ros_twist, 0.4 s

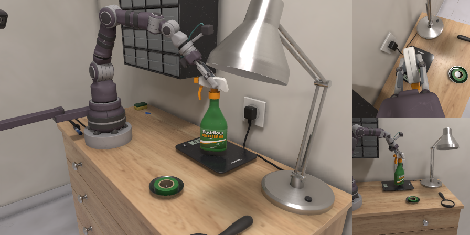R 339 194 967, 51 41 -75, 62 -78 0, 24. Camera 897 -348 1142, -76 55 -34, 59 80 -2

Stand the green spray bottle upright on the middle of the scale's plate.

twist: {linear: {x: 0.009, y: 0.018, z: -0.007}, angular: {x: 0.00, y: 0.00, z: 0.05}}
gripper: {position: 0.015}
